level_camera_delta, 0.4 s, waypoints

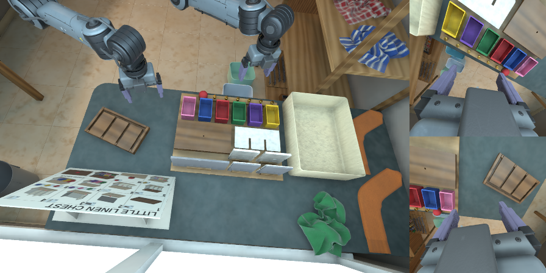R -165 569 381, 0 100 0, -97 0 -26, 94. L 224 566 490, 0 100 0, -97 0 -26, 94. Base. Camera 796, 6 92 38, 100 -7 0

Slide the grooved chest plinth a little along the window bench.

R500500500500500500500 L500500500500500500500 B542410639
